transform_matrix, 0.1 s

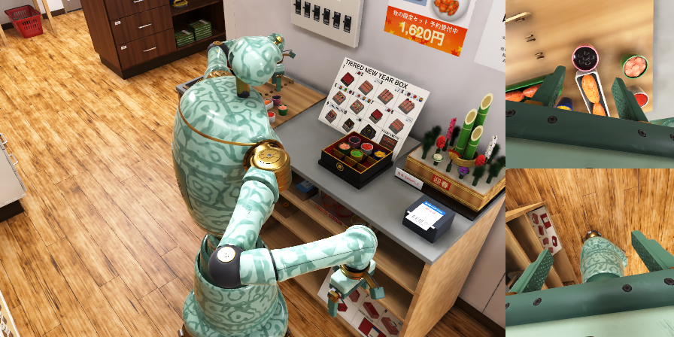R 165 -547 159, 1 0 -100, -94 -34 -1, 110. L 434 601 117, 0 -1 -100, -11 -99 1, 66. Base. Camera -238 -1050 1112, 24 73 -65, 94 -34 -4
right matrix: 0.338 -0.941 0.011 0.165 -0.941 -0.338 0.001 -0.547 0.003 -0.011 -1.000 0.159; gripper: 0.110
left matrix: 0.994 -0.108 -0.002 0.434 -0.108 -0.994 -0.010 0.601 -0.001 0.010 -1.000 0.117; gripper: 0.066
base: 0.000 0.000 0.000

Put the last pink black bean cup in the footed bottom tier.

right matrix: 0.338 -0.941 0.011 0.165 -0.941 -0.338 0.001 -0.548 0.003 -0.011 -1.000 0.158
left matrix: 0.994 -0.108 -0.003 0.432 -0.108 -0.994 -0.003 0.611 -0.002 0.004 -1.000 0.117
